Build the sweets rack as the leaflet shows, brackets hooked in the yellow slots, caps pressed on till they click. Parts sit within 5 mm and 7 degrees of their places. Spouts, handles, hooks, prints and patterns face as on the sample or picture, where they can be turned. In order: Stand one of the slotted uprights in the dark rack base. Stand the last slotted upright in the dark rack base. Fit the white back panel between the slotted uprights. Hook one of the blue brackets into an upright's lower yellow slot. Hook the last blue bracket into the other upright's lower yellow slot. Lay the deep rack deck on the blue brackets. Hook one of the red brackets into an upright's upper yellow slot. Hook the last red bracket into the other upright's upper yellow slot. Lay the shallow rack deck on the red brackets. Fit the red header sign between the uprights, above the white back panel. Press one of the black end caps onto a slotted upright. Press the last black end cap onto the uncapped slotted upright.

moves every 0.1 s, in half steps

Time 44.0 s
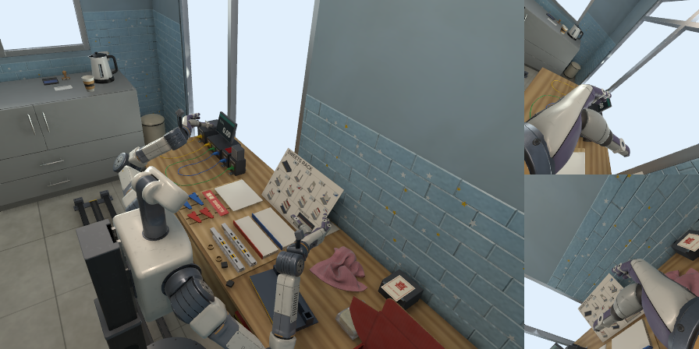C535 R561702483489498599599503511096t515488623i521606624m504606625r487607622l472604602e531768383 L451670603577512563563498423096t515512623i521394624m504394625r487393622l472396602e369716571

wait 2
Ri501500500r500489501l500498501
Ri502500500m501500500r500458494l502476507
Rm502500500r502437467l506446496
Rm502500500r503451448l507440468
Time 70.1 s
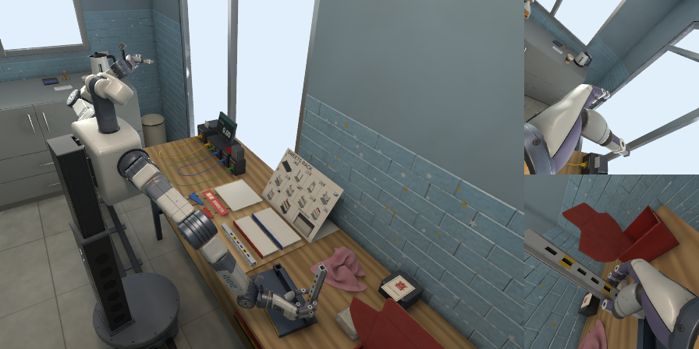C535 R564754436589501545545508411029t517524624i524568625m508568625r490543556l478542551e467687446 L362638705567512573574498432096t515512623i521394624m504394625r487393622l472396602e285684662

R500510500
R498512502
hold
R500500500
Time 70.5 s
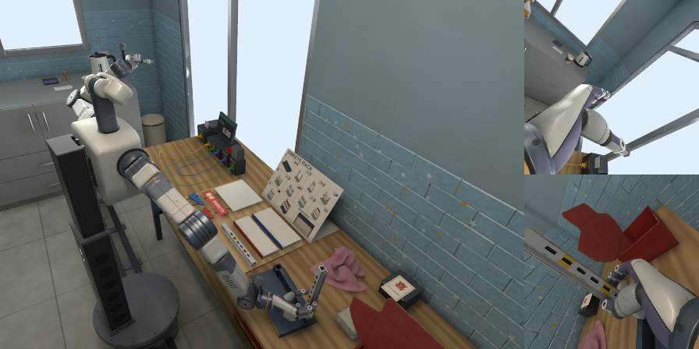C535 R564754436589500545545507411029t518524624i525568625m508568625r490543556l478542551e467688446 L362638705567512573574498432096t515512623i521394624m504394625r487393622l472396602e285684662

hold
hold
hold
hold
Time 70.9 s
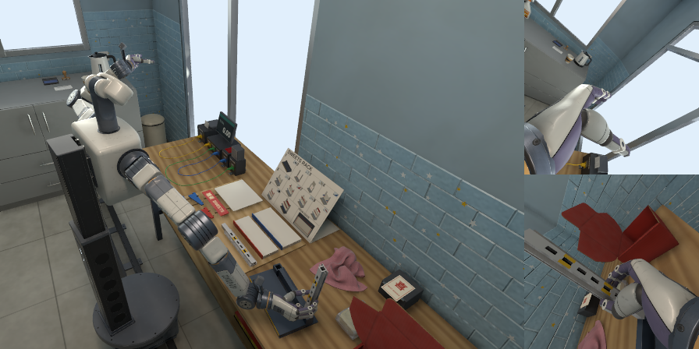C535 R564754436589501545545508411029t518524624i524568625m508568625r490543556l478542551e467687446 L362638705567512573574498432096t515512623i521394624m504394625r487393622l472396602e285684662

hold
R500484502
R500468502
R500452500498500500500
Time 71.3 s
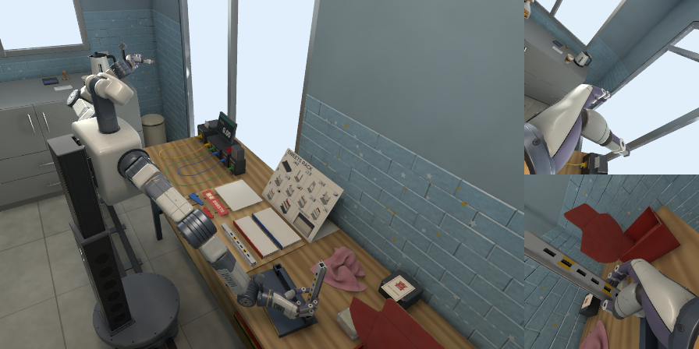C535 R564750436589502545545508411029t516524624i524568625m508568625r490543556l478542551e466685445 L362638705567513573574498432096t515512623i521394624m504394625r487393622l472396602e285684662

R500448500
R500452500
R500464502
R500478502
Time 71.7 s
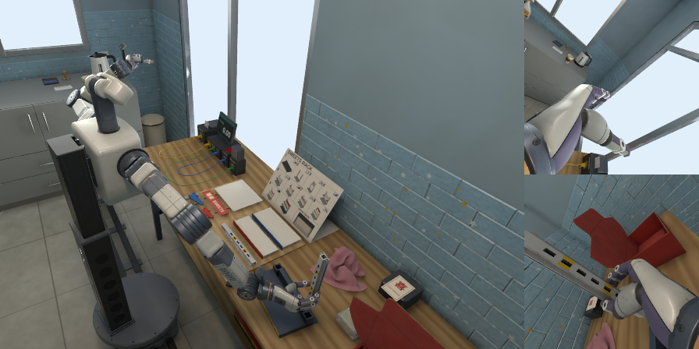C535 R564742437589502545545507411029t516524624i524568625m508568625r490543556l478542551e463677442 L362638705567512573574498432096t515512623i521394624m504394625r487393622l472396602e285683662

hold
hold
hold
R500502498
R500506498496500499500
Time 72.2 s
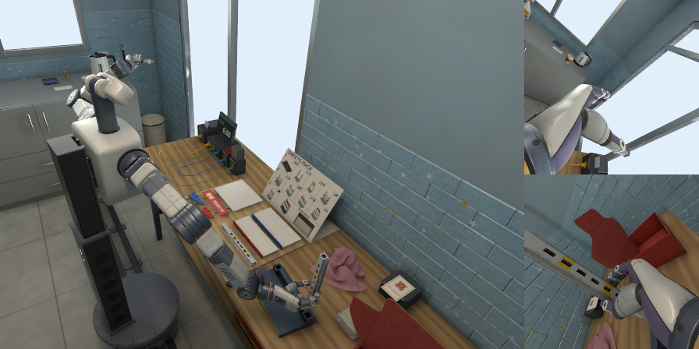C535 R564742436589502545545507411029t516524624i524568625m508568625r490543556l478542551e463677442 L362638705567512573574498432096t515512623i521394624m504394625r487393622l472396602e285683662

R500510498493500497500
R500510498493498495500
R500512500493498495500
R500510500
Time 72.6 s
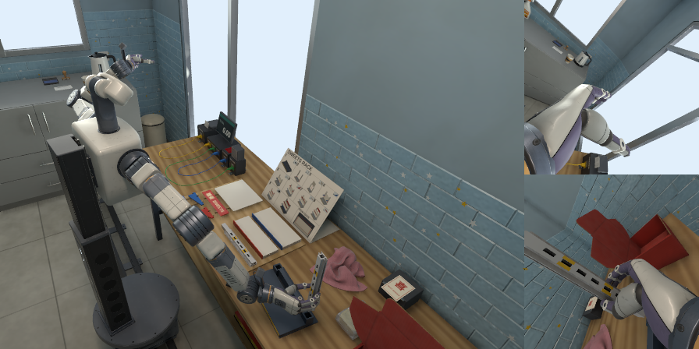C535 R564744436589502546546501411029t516524624i524568625m508568625r490543556l478542551e464680443 L362638705567513573574498432096t515512623i521394624m504394625r487393622l472396602e285684662

R498510500
R498510500
R500512500
R500512500
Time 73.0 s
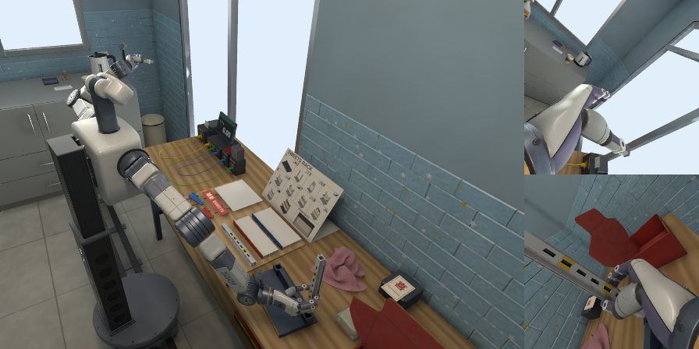C535 R564747436589502546546501411029t516524624i524568625m508568625r490543556l478542551e465682444 L362638705567512573574498432096t515512623i521394624m504394625r487393622l472396602e285684662

R500512500
R498510500
R500510500
R500510500
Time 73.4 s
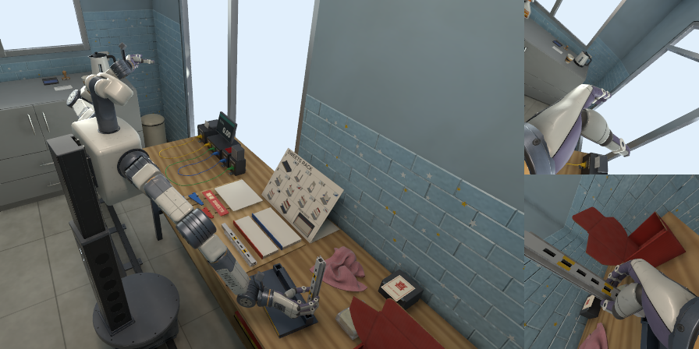C535 R564749436589502546546501411029t516524624i524568625m508568625r490543556l478542551e466684445 L362638705567512573574498432096t515512623i521394624m504394625r487393622l472396602e285684662

R500512500
R498512500
R498510500
R500510500
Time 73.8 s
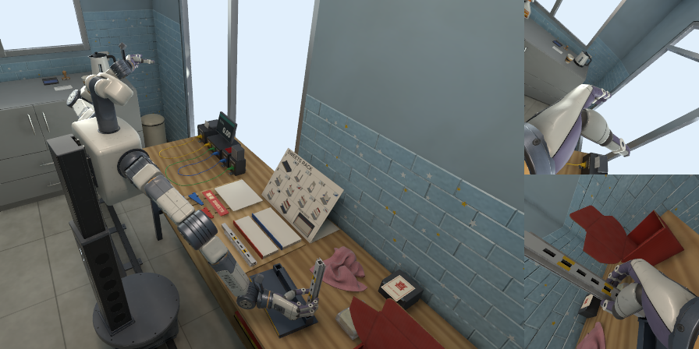C535 R564752436589502546546501411029t516524624i524568625m508568625r490543556l478542551e467686446 L362638705567512573574498432096t515512623i521394624m504394625r487393622l472396602e285684662

R500510500
R498512500t505540483i497480493m497479490
R498510500
R500510500
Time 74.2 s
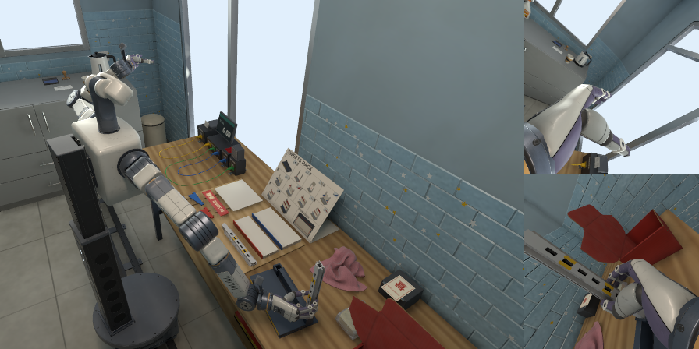C535 R564754436589502546546501411029t516524624i524568625m505568625r490543556l478542551e467688446 L362638705567512573574498432096t515512623i521394624m504394625r487393622l472396602e285684662

R500512500
R498512502
R500506502
hold
